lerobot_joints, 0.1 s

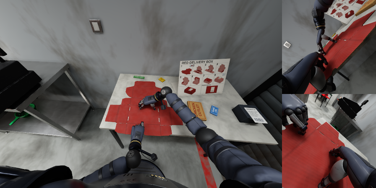R joints 37 14 -40 74 64 -73 -59, 531 -20 14, 3 3 -100, 3 100 3, 96, tips 15 -13 123, 21 104 125, 5 102 124, -12 105 122, -28 103 103. L joints -9 18 -58 115 -56 -63 59, 363 27 -3, 46 9 -88, -88 18 -44, 25, tips 16 -19 106, 16 -74 107, 6 -44 74, -10 -40 66, -21 -39 60. Torso joints 738. Base. Camera 122 4 647, 66 4 -75, 6 -100 0
{"right_j1.pos": 36.8, "right_j2.pos": 13.6, "right_j3.pos": -40.4, "right_j4.pos": 73.9, "right_j5.pos": 64.2, "right_j6.pos": -73.5, "right_j7.pos": -59.1, "right_grip.pos": 100, "right_thumb_x.pos": 15.1, "right_thumb_y.pos": -12.8, "right_thumb_z.pos": 122.8, "right_index_x.pos": 21.1, "right_index_y.pos": 104.1, "right_index_z.pos": 124.8, "right_middle_x.pos": 4.9, "right_middle_y.pos": 102.2, "right_middle_z.pos": 124.4, "right_ring_x.pos": -12.5, "right_ring_y.pos": 104.7, "right_ring_z.pos": 121.7, "right_little_x.pos": -28.2, "right_little_y.pos": 103.1, "right_little_z.pos": 102.9, "left_j1.pos": -9.4, "left_j2.pos": 18.1, "left_j3.pos": -57.5, "left_j4.pos": 114.6, "left_j5.pos": -55.7, "left_j6.pos": -63.2, "left_j7.pos": 59.5, "left_grip.pos": 26, "left_thumb_x.pos": 16.2, "left_thumb_y.pos": -18.9, "left_thumb_z.pos": 106.5, "left_index_x.pos": 16.5, "left_index_y.pos": -74.1, "left_index_z.pos": 107.5, "left_middle_x.pos": 6.4, "left_middle_y.pos": -43.6, "left_middle_z.pos": 74.5, "left_ring_x.pos": -9.9, "left_ring_y.pos": -40.2, "left_ring_z.pos": 66.2, "left_little_x.pos": -21.4, "left_little_y.pos": -39.5, "left_little_z.pos": 59.9, "t1.pos": 738.1, "forward.pos": 0.0, "left.pos": 0.0, "turn_left.pos": 0.0}

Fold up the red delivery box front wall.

{"right_j1.pos": 37.2, "right_j2.pos": 12.5, "right_j3.pos": -41.9, "right_j4.pos": 70.3, "right_j5.pos": 62.5, "right_j6.pos": -73.3, "right_j7.pos": -59.3, "right_grip.pos": 100, "right_thumb_x.pos": 15.0, "right_thumb_y.pos": -9.6, "right_thumb_z.pos": 123.9, "right_index_x.pos": 21.1, "right_index_y.pos": 104.4, "right_index_z.pos": 125.5, "right_middle_x.pos": 1.9, "right_middle_y.pos": 109.2, "right_middle_z.pos": 126.4, "right_ring_x.pos": -12.6, "right_ring_y.pos": 104.7, "right_ring_z.pos": 121.6, "right_little_x.pos": -28.1, "right_little_y.pos": 103.4, "right_little_z.pos": 103.2, "left_j1.pos": -6.9, "left_j2.pos": 16.2, "left_j3.pos": -55.3, "left_j4.pos": 118.1, "left_j5.pos": -44.8, "left_j6.pos": -68.6, "left_j7.pos": 49.3, "left_grip.pos": 26, "left_thumb_x.pos": 16.0, "left_thumb_y.pos": -18.8, "left_thumb_z.pos": 106.6, "left_index_x.pos": 16.3, "left_index_y.pos": -73.8, "left_index_z.pos": 107.6, "left_middle_x.pos": 6.4, "left_middle_y.pos": -43.8, "left_middle_z.pos": 75.0, "left_ring_x.pos": -10.0, "left_ring_y.pos": -40.3, "left_ring_z.pos": 66.9, "left_little_x.pos": -21.0, "left_little_y.pos": -39.8, "left_little_z.pos": 59.6, "t1.pos": 736.8, "forward.pos": 0.0, "left.pos": 0.0, "turn_left.pos": 0.0}
